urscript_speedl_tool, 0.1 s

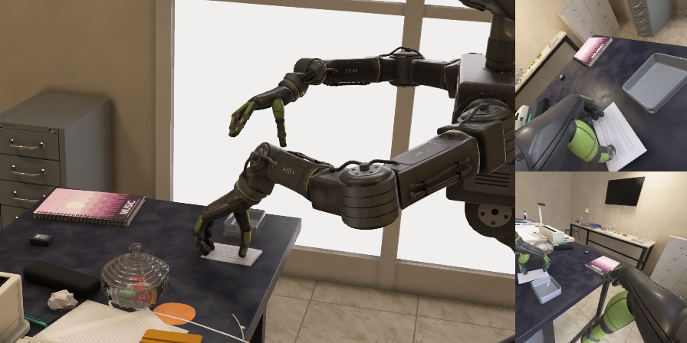R 30 618 1904, -12 83 -54, -94 -27 -19, 96, tips 15 -12 123, 21 106 124, 4 106 125, -13 107 122, -28 104 102. L -34 739 1551, 4 100 -5, 91 -6 -40, 56, tips 15 -10 124, 21 -81 125, 4 -82 125, -13 -76 121, -27 -78 109. Camera 756, 1 35 94, 100 -4 0

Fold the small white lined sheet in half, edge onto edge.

speedl(in_tool([0.000, 0.000, 0.000, 0.00, 0.00, 0.00]), a=5) # right
rq_move(0) # right
set_thumb([0.000, 0.000, 0.000]) # right
set_index([0.000, 0.000, 0.000]) # right
set_middle([0.000, 0.000, 0.000]) # right
set_ring([0.000, 0.000, 0.000]) # right
set_little([0.000, 0.000, 0.000]) # right
speedl(in_tool([0.005, 0.004, -0.006, -0.08, 0.05, -0.11]), a=5) # left
rq_move(108) # left
set_thumb([0.000, 0.000, 0.000]) # left
set_index([0.000, 0.000, 0.000]) # left
set_middle([0.000, 0.000, 0.000]) # left
set_ring([0.000, 0.000, 0.000]) # left
set_little([0.000, 0.000, 0.000]) # left
